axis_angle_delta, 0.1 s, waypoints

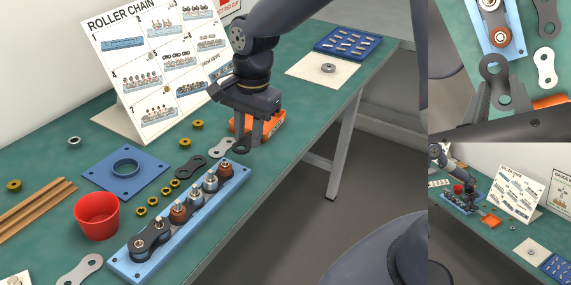R 479 24 86, -1 1 -100, 95 32 0, 28. Base. Camera -37 472 593, 65 -46 -61, -58 -82 0

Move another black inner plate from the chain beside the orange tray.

position: 0.4 -3.8 -2.8; rotation: -0.67 0.04 0.74 1.0; gripper: 1.9
